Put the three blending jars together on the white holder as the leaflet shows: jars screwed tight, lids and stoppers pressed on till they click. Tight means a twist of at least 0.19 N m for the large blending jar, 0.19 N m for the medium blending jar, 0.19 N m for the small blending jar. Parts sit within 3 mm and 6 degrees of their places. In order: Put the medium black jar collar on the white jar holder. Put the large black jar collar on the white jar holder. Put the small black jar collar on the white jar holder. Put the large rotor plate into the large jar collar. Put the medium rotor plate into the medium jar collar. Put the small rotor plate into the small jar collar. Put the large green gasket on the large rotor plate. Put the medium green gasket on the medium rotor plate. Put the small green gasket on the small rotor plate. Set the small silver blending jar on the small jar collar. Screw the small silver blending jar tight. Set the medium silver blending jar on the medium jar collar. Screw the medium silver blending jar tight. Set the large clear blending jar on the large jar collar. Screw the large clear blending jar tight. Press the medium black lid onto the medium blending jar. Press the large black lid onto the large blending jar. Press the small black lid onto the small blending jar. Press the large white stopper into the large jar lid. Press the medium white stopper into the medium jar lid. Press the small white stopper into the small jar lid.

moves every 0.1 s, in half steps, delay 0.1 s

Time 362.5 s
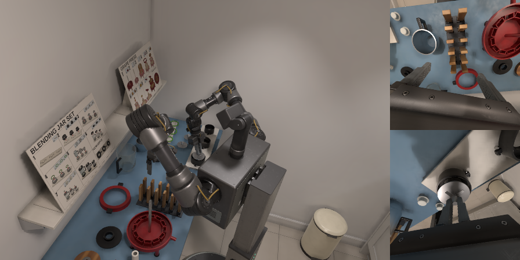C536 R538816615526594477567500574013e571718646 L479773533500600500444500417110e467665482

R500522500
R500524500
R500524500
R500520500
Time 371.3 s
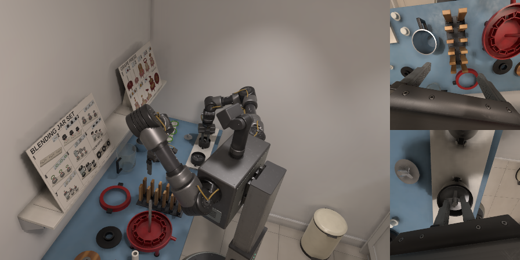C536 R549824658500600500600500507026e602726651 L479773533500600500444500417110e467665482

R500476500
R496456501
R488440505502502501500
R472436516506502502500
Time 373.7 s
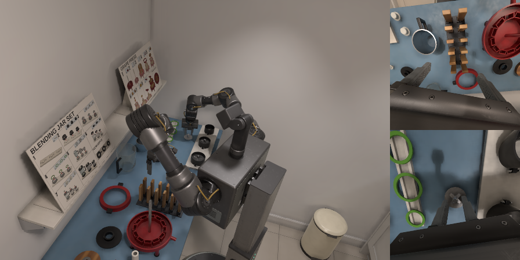C536 R522829678500598518600500500032e572731648 L479773533500600500444500417110e467665482

hold
R500504500500500500500
hold
hold
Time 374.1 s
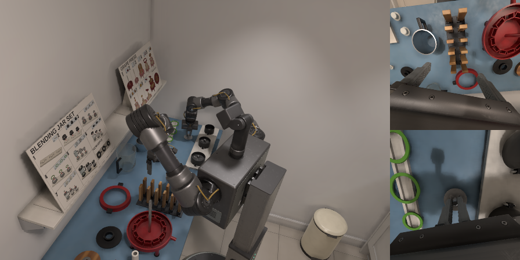C536 R522830678500598518600500500013e572732648 L479773533500600500444500417110e467665482

hold
R500496500
R500480500
R502460501500502500500
R517442507500512500500
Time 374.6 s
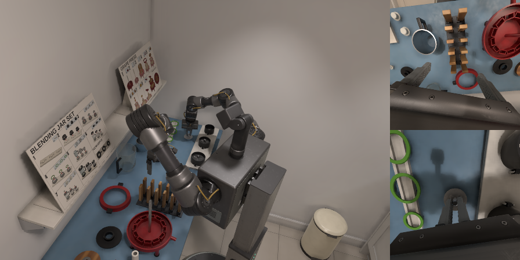C536 R522827678500598518600500500013e573730648 L479773533500600500444500417110e467665482

R537434516500524500500e528462504
R562436530500540500500e546462506
R582444538500554500500
R597456545500564500500
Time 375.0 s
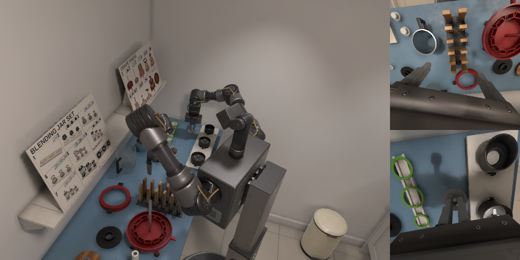C536 R532816683504598517597501477013e580723649 L479773533500600500444500417110e467665482

R599464545500566500500
R601476546501564498500
R595484544501562498500
R582500538501554498500
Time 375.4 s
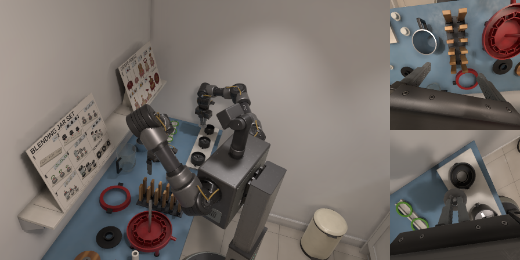C536 R550810692511598514579500439013e590723650 L479773533500600500444500417110e467665482

R566514531500546500500
R542528519500530500500
R522532509500516500500
R508522502
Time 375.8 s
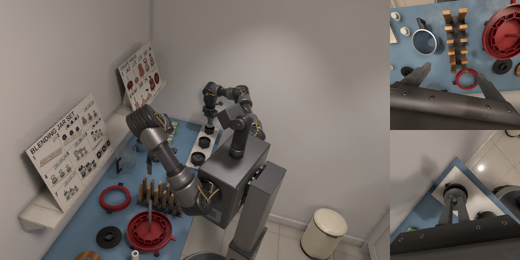C536 R559814697513598511563500422013e592726651 L479773533500600500444500417110e467665482

hold
hold
hold
R499504502
R499512502
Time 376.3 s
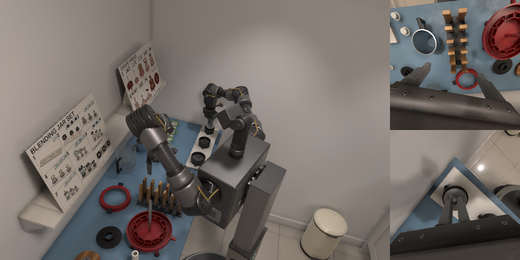C536 R560816697514598511563500422013e592727651 L479773533500600500444500417110e467665482

R499520502
R500524500
R500526500
R499524497
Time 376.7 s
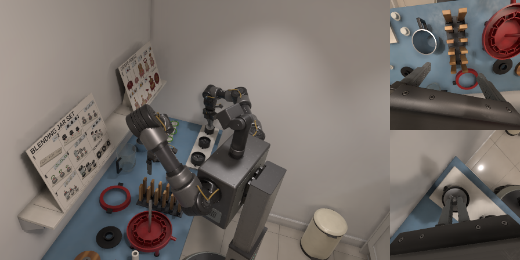C536 R560820697514598511563500422013e591730651 L479773533500600500444500417110e467665482

R501518498
R500514500
hold
hold
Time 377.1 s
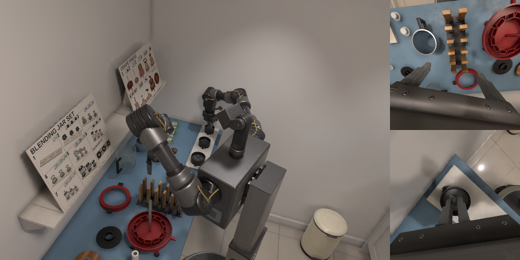C536 R560823697514598511563500422013e590731651 L479773533500600500444500417110e467665482

hold
hold
R501500498500500500513
hold
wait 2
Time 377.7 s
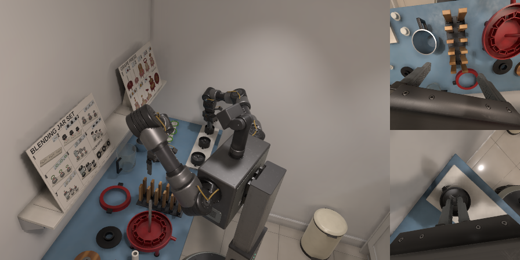C536 R560823697514598511563500422024e590731651 L479773533500600500444500417110e467665482

R500498500
R500482500
R498462499e499474497
R487446500501492498500
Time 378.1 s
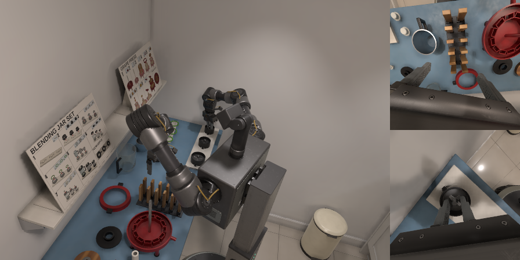C536 R560822697514598511563500422026e591729651 L479773533500600500444500417110e467665482

R473444498503482497500
R448456499506462494500
R425472498509446492509
R406488498511432491500
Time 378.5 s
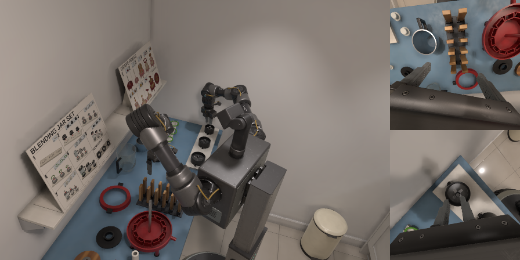C536 R553812697514598516575500434026e586724650 L479773533500600500444500417110e467665482

R398496500513428492500
R394504498514426494500
R392508498514426496500
R392510498515426498500e464518495
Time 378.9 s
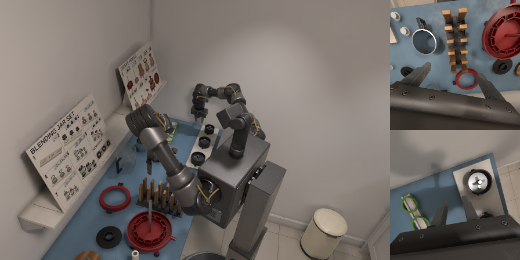C536 R534812696508595530597500475035e576723648 L479773533500600500444500417110e467665482

R390512497515426500500e472524496
R390518497516426503500
R390518497515428505500
R393524494515428507500
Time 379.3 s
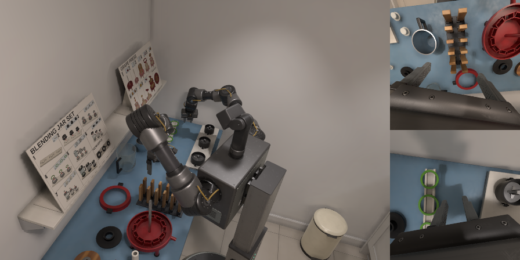C536 R513815695491592538597500523035e570727647 L479773533500600500444500417110e467665482

R397526493515430507500
R412534494512440508500
R428538494508452507500
R455540496505468506500e489542496
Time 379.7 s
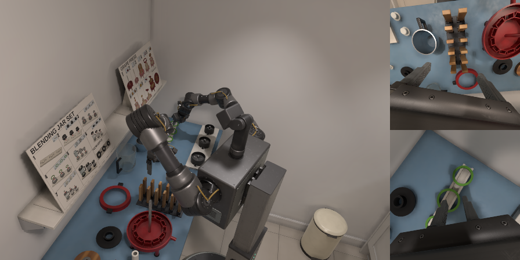C536 R495820694471588538579499562035e565732646 L479773533500600500444500417110e467665482

R475536499503482505500
R492524500501492503500
hold
hold
